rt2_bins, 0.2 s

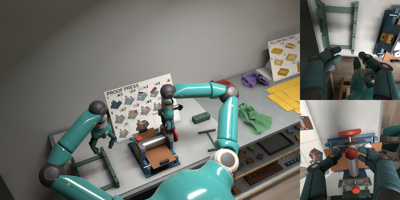R 432 -177 182, 1 -1 -100, -98 20 -1, 40, tips 0 -29 145, 12 28 146, -12 28 147. L 448 167 221, -1 1 -100, -12 -99 -1, 42, tips 0 30 145, 12 -29 147, -12 -29 147. Base. Camera -372 443 1177, 65 -42 -63, -54 -84 0

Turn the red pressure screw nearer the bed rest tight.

0 128 129 128 129 128 220 174 128 128 128 128 128 128 128 128 128 128 128 128 128 128 128 170 128 128 128 128 128 128 128 128 128 128 128 128
